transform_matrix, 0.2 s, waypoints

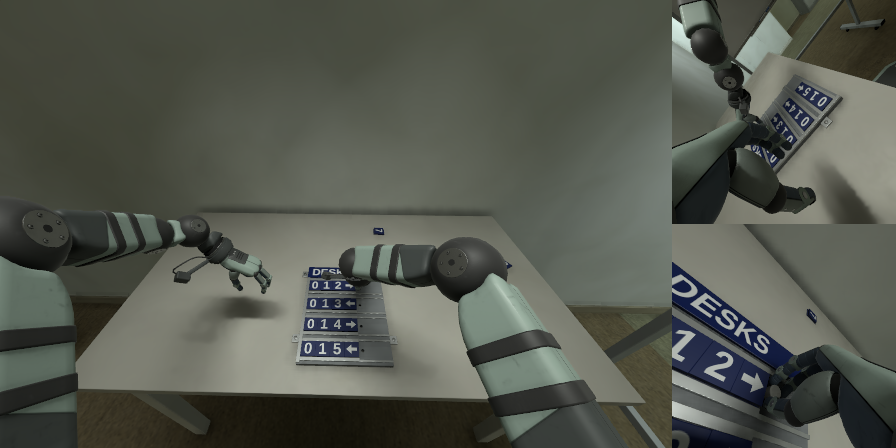R 611 -56 28, 1 1 -100, 95 -31 1, 11, tips 11 27 104, 20 51 105, 1 49 105, -8 36 46. L 510 229 137, 0 0 -100, -1 100 0, 48, tips 13 -9 105, 20 -69 106, 5 -69 105, -8 -34 55. Base. Camera 142 4 642, 78 2 -62, 3 -100 0
right matrix: 0.314 0.949 0.009 0.611 0.949 -0.314 0.007 -0.056 0.010 0.006 -1.000 0.028; gripper: 0.011; thumb: 0.011 0.027 0.104; index: 0.020 0.051 0.105; middle: 0.001 0.049 0.105; ring: -0.008 0.036 0.046
left matrix: -1.000 -0.009 -0.004 0.510 -0.009 1.000 0.003 0.229 0.004 0.003 -1.000 0.137; gripper: 0.048; thumb: 0.013 -0.009 0.105; index: 0.020 -0.069 0.106; middle: 0.005 -0.069 0.105; ring: -0.008 -0.034 0.055
base: 0.000 0.000 0.000

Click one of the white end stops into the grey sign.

right matrix: 0.306 0.952 0.011 0.614 0.952 -0.306 0.000 -0.068 0.003 0.010 -1.000 0.053; gripper: 0.027; thumb: 0.012 0.020 0.104; index: 0.020 0.059 0.105; middle: 0.003 0.059 0.105; ring: -0.008 0.034 0.052
left matrix: -1.000 -0.009 -0.003 0.510 -0.009 1.000 0.004 0.229 0.003 0.004 -1.000 0.137; gripper: 0.049; index: 0.020 -0.070 0.106
